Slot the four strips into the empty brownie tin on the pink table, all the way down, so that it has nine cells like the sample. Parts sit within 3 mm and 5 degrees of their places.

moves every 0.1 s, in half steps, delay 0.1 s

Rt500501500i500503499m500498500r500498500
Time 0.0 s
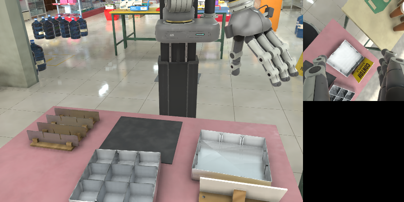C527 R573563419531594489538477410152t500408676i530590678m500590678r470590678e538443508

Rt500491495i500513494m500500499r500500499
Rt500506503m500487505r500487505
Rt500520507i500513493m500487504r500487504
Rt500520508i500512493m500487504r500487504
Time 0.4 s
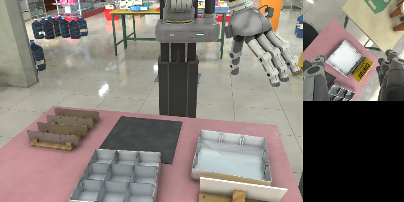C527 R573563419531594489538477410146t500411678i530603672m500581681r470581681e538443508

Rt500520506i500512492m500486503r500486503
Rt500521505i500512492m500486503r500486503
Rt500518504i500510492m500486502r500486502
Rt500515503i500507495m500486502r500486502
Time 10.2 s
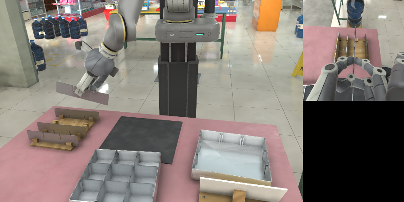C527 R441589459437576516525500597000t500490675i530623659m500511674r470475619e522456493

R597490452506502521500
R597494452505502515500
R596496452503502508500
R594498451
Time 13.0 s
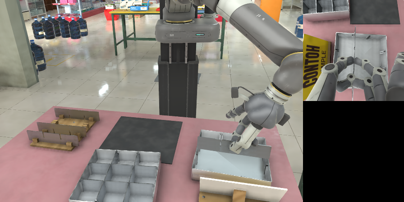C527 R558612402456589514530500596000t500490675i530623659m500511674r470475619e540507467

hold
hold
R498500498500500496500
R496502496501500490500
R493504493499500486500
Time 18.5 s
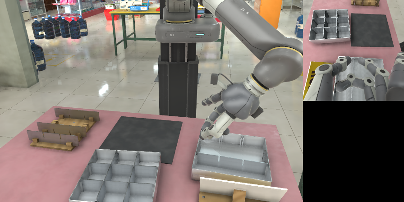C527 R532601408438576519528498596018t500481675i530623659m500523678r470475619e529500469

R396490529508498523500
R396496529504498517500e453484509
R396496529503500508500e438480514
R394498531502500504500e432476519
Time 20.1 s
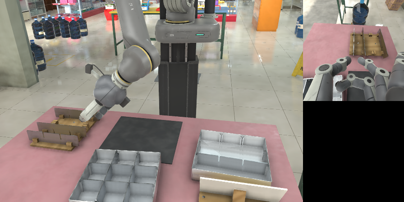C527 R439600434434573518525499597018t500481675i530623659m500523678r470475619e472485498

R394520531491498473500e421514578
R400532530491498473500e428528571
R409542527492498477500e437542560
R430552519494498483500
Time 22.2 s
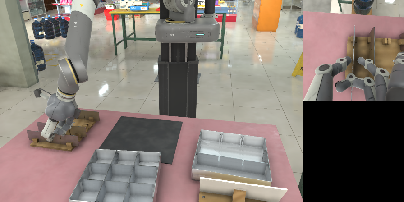C527 R408625443456589511524500597018t500481675i530623659m500523678r470475619e452503512

hold
Rt500502501m500494501
Rt500512498m500488496
Rm500488496r500501501
Rm500488496
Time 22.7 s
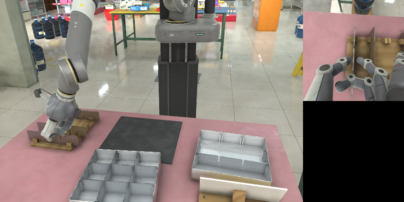C527 R408625443456589511524500597005t500487675i530623659m500515677r470475619e452503512

Rt500507498m500489496
Rt500509497m500488495
Rt500512495r500499500
Rt500515493r500499500
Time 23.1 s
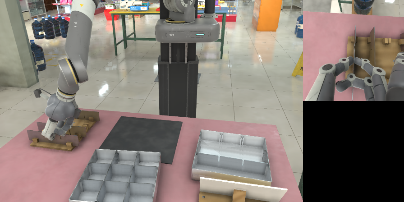C527 R408625442456589511524500597000t500490675i530623659m500510675r470475619e452503512

Rt500513495
Rt500508497
hold
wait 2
R500498498
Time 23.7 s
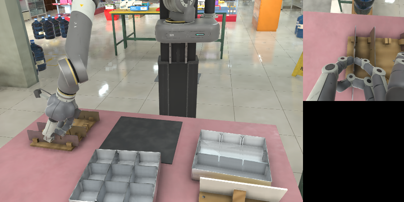C527 R408625442456589511524500597000t500490675i530623659m500510675r470474619e452503512

R500488498e495500510
R500476500e497488512
R498458502
R502440498
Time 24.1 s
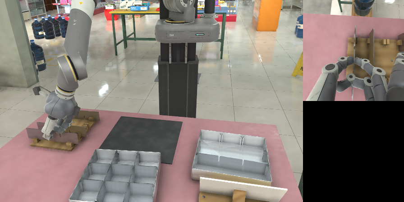C527 R408620443456589510524500597000t500490675i530623659m500511675r470474619e452500514

R508424497
R514414497500500502500
R535414496503500508500e524440502
R559420490505500515500
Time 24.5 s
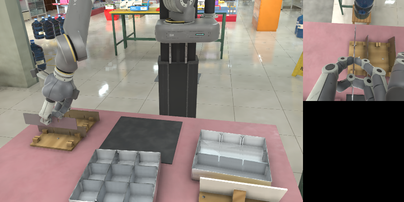C527 R410604442454588510523501597000t500490675i530623659m500511675r470474619e454490516

R580436484506502519500
R592452483508502523500
R600466482509502525500e566468441
R605474481509502525500e569482435
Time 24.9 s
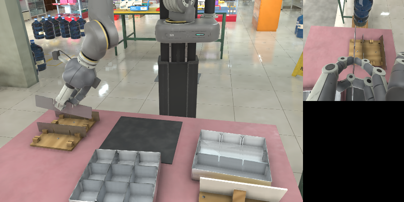C527 R431590439439578514524501597000t500490675i530623659m500511675r470474619e468476507

R607484481508502521500e573490433
R607488481506502519500e573496437
R607492481505502515500e570502443
R607496481503502510500e566506449
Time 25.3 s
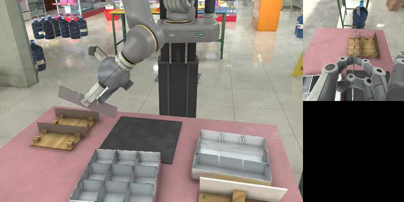C527 R454587435429569517524501597000t500490675i530623659m500511675r470474619e484474495

R606498483504502504500e561506456
R604500483e558506462
R604500483502502500500e558508464
R604500483e558510466
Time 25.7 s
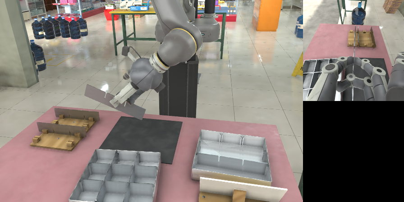C527 R477587432428567519525500597000t500490675i530623659m500511675r470474619e497475486

R604500483e560512468
R604500483500502500500e561514470
R603500480e563514472
R603500480e563518472
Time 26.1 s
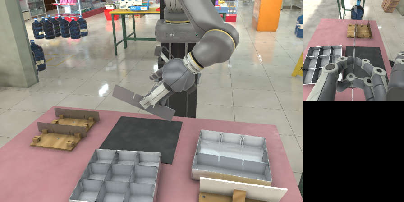C527 R497587428428567519526500596000t500490675i530623659m500511675r470474619e507477481

R602500482500502498500e561518476
R602502484499502494500e558516482
R602506484497500490500e548514487
R602508482495500485500e537512490
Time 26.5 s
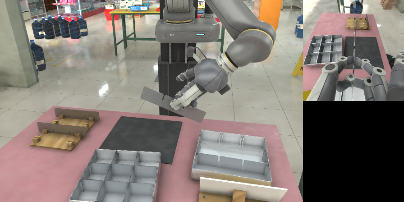C527 R520587425430569520527500596000t500490675i530623659m500511675r470474619e521481476

R600510482494500479500e527512491
R598516484493502475500e519512494
R594524484493502475500e515518491
R592532485493500475500e513522489
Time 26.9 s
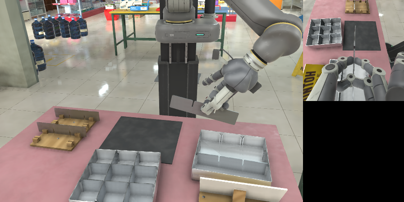C527 R545592421444581517528500596000t500490675i530623659m500511675r470474619e529485474

R586548487492500477500e514532485
R574560488494500481500e514542483
R549566491495500487500
R527562495497500492500
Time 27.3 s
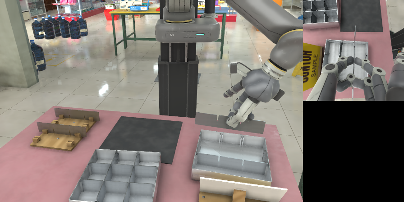C527 R562604418455588514529500596000t500490675i530623659m500511675r470474619e533494470

R510548499
R502530500
R500514500
hold
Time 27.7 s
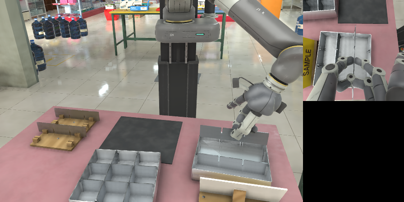C527 R564612418456589513529500596000t500490675i530623659m500511675r470474619e535499469

R498500500498500498500
R498498500
hold
hold
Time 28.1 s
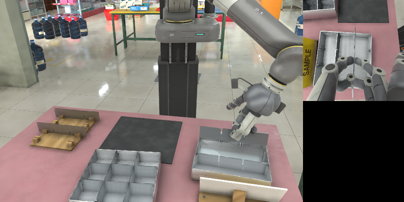C527 R563612418457589513529500596000t500490675i530623659m500511675r470474619e534498469

R500500500
R496502498499500492500
R494504497498502484500
R494506497499502488500
R498510500
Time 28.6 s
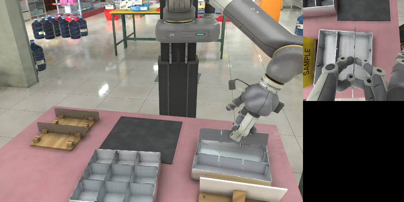C527 R563613418464592512530499595000t500490675i530623659m500511675r470474619e529498469

R502512500
R500510500
R496510502
R496510502
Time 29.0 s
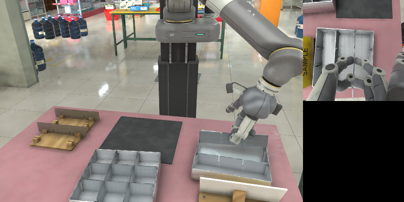C527 R563615417464592513530499596000t500490675i530623659m500511675r470474619e529499469

R500510500502500502500
R502510500502500504500e509518495
R502510500501500506500
R502510500
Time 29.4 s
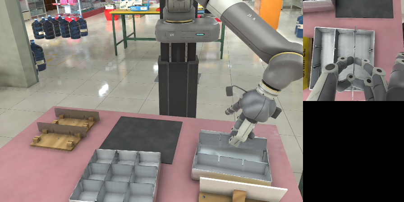C527 R563618418462592513530498595000t500490675i530623659m500511675r470474619e530503468

R502510500500500504500
R502510498500500504500
R502510498
R500510500502500502500
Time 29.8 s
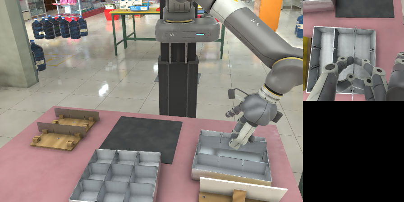C527 R563620417459590514530499595000t500490675i530623659m500511675r470474619e533505467

R500510502
R502510500500500502500
R502510500
R500510500
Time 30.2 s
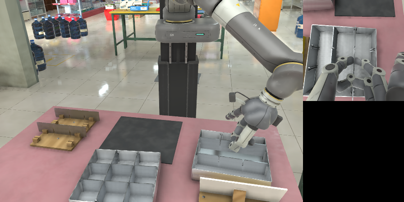C527 R563622417458590514530499595000t500490675i530623659m500511675r470474619e534507467

R500510500
R500510500
R500510500
R500510500
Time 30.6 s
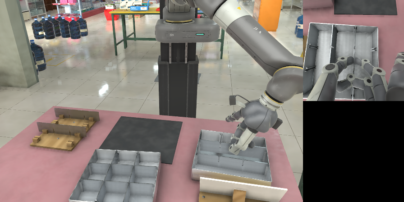C527 R563625417458590514530499595000t500490675i530623659m500511675r470474619e535509467

R500506500
R500504500
hold
hold
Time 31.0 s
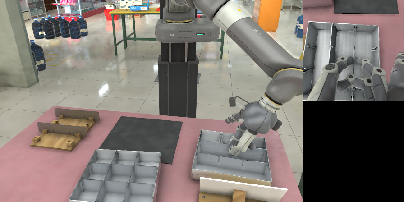C527 R563626417458590514530499595000t500490675i530623659m500510675r470474619e535509467

Rt500500499m500499499r500501500
Rt500491501m500505499
Rm500505499r500502500
Rm500505499r500502501
Rm500507500r500502503
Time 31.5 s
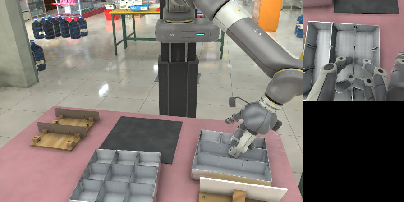C527 R563626417458590514530499595008t500484676i530623659m500515674r470475618e535509467

Rt500498500m500508501r500501504
Rm500505501r500500505
hold
Rr500499503
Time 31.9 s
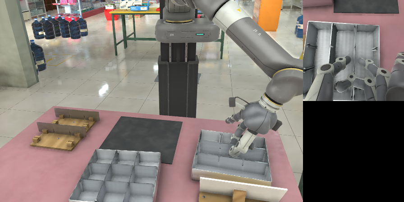C527 R563626417459590514530499595018t500480678i530623659m500521675r470475620e535509467

Rr500499501
Rr500499499
Rr500500498
Rr500501498
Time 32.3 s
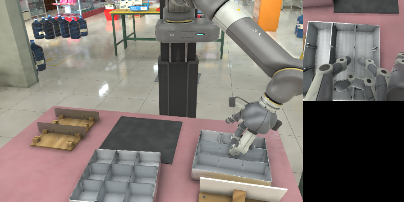C527 R563626417459590514530499595018t500481676i530623659m500522675r470473619e535509467

Rr500502498
R500492500r500503500
R498478500r500503502
R496454502m500500501r500501502
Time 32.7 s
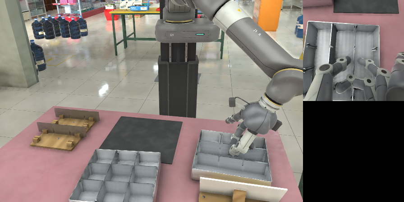C527 R563625417458590514530499595018t500481676i530623659m500522675r470476617e535508467

R491438505502500502500m500501502r500499502
R472426513503500506500m500500502r500498501e481448512
R451428525505500513500m500500502e472446515
R430438535506498517500
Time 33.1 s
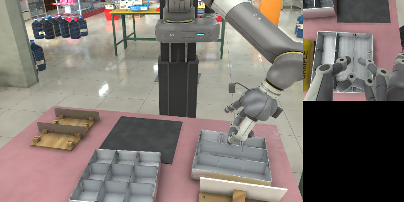C527 R560613419456589515530499596018t500481676i530623659m500523677r470476620e532499469

R419454540508498521500
R413468543510500523500
R411478545509500525500e485472512
R407484545508500523500e479478512
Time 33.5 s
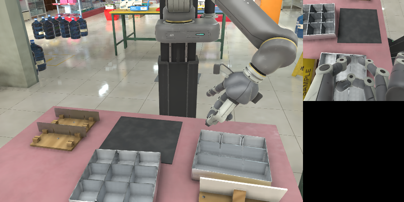C527 R541601428442580518528499596018t500481676i530623659m500522678r470475619e526486473

R407490545508500521500e475480511
R404494548506500517500e469478513
R405496546503500512500e458476518
R404498548e447476523
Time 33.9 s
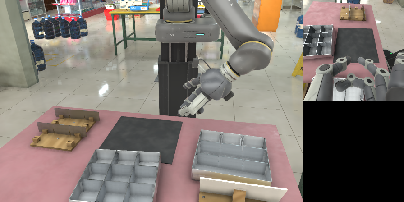C527 R520599438432571520528499596018t500481676i530623659m500522678r470475619e518481477

R405500546502500502500e441474528
R405500546e440474532
R407500547e440476534
R406500549500498500500e440476538
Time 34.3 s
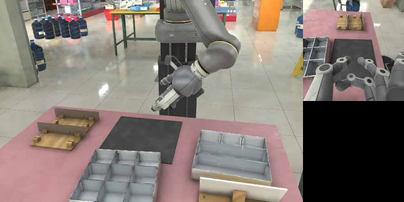C527 R498599448431569520527499596018t500481676i530623659m500522678r470475619e504475484

R407500547e442478540
R407498547e446480541
R407498547e445482543
R407500547500498500500e445484547
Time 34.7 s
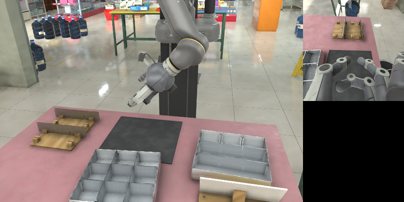C527 R480599457431569520527499596018t500481676i530623659m500522678r470475619e494471491

R405500546498498498500e444484553
R405502546497498492500e439480566
R405504546497498488500e436480578
R404506548496500483500e435482586
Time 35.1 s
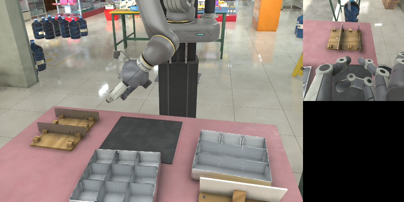C527 R456599468433572518525499597018t500481676i530623659m500522678r470475619e477466507

R404508548494500479500e436484594
R405514546492498477500e440492596
R407522547492498479500e442504593
R411532543494498481500e443520583
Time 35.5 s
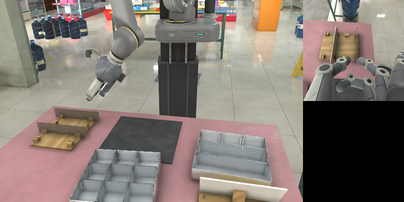C527 R435602478445582515525499597018t500481676i530623659m500522678r470475619e464465527

R419542540494498483500e447532567
R439552530495498487500e455538544
R460554520497500494500e464542520
R481544510498500498500
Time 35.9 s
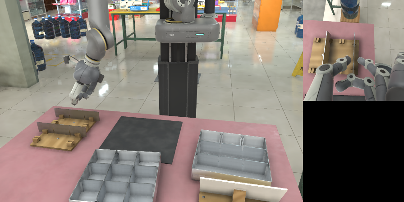C527 R419613486455588512524499597018t500481676i530623659m500522678r470475619e453473537

R496528502
R500512500
R500504500500500500500
hold
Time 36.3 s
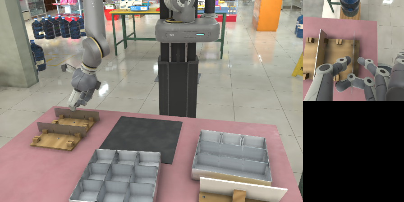C527 R418618487455589511524500597018t500481676i530623659m500522678r470475619e452476536

R502500500
hold
hold
hold
R500504500
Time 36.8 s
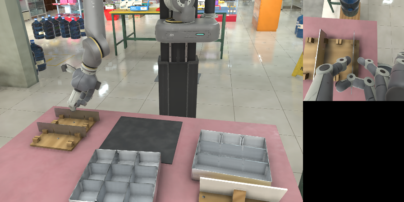C527 R418618487456589511524500597018t500481676i530623659m500522678r470475619e452476536

R502512500
R502522498
R504528496498500500500
R504524498
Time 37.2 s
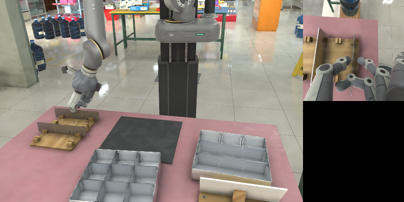C527 R418622487456589511524500597018t500481676i530623659m500522678r470475619e451479534

R500514500e492516503
R500508500e493510505
hold
hold
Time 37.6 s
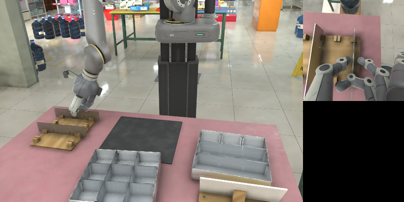C527 R419625486456589511524500597018t500481676i530623659m500522678r470475619e450481535

hold
Rt500511498m500488496
Rt500513497
Rt500511497m500489496r500500499
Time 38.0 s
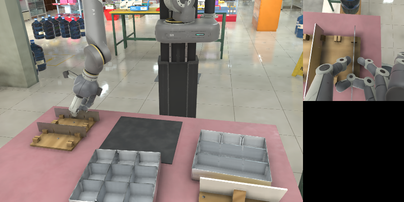C527 R419625486456589510524500597008t500485675i530623659m500517676r470475619e450481535

Rt500507498m500491497
Rt500509497m500491497
R500498502t500512495m500491497
Rt500514493
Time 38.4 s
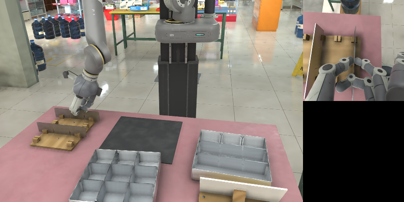C527 R418625486456589510524500597000t500490675i530623659m500511674r470475618e450481535

Rt500510496r500500501
Rt500505498
hold
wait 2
R500488500
